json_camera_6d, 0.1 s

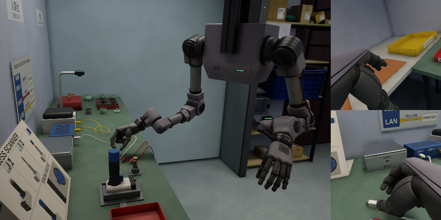R -222 174 1212, -27 87 -41, -96 -20 20, 21, tips 15 29 124, 22 65 126, 5 65 125, -11 40 66, -27 37 59. L 311 223 836, -46 89 5, 20 5 98, 96, tips 15 12 123, 26 -105 124, 5 -106 125, -16 -106 122, -40 -102 103. Base. Camera 569, 3 -96 -27
{"right": {"position": [-0.222, 0.174, 1.212], "rotation": [-0.089, -0.447, -0.890, -0.959, -0.204, 0.199], "gripper": 0.021, "thumb": [0.015, 0.029, 0.124], "index": [0.022, 0.065, 0.126], "middle": [0.005, 0.065, 0.125], "ring": [-0.011, 0.040, 0.066], "little": [-0.027, 0.037, 0.059]}, "left": {"position": [0.311, 0.223, 0.836], "rotation": [-0.866, -0.459, 0.198, 0.200, 0.046, 0.979], "gripper": 0.096, "thumb": [0.015, 0.012, 0.123], "index": [0.026, -0.105, 0.124], "middle": [0.005, -0.106, 0.125], "ring": [-0.016, -0.106, 0.122], "little": [-0.040, -0.102, 0.103]}, "base": [0.000, 0.000, 0.000]}

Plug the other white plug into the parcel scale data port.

{"right": {"position": [-0.223, 0.178, 1.209], "rotation": [-0.092, -0.432, -0.897, -0.959, -0.205, 0.196], "gripper": 0.021, "thumb": [0.015, 0.029, 0.124], "index": [0.022, 0.064, 0.126], "middle": [0.005, 0.064, 0.125], "ring": [-0.012, 0.040, 0.066], "little": [-0.027, 0.037, 0.059]}, "left": {"position": [0.310, 0.223, 0.836], "rotation": [-0.866, -0.459, 0.198, 0.200, 0.046, 0.979], "gripper": 0.096, "thumb": [0.015, 0.012, 0.123], "index": [0.026, -0.105, 0.124], "middle": [0.005, -0.106, 0.125], "ring": [-0.016, -0.106, 0.122], "little": [-0.040, -0.102, 0.103]}, "base": [0.000, 0.000, 0.000]}
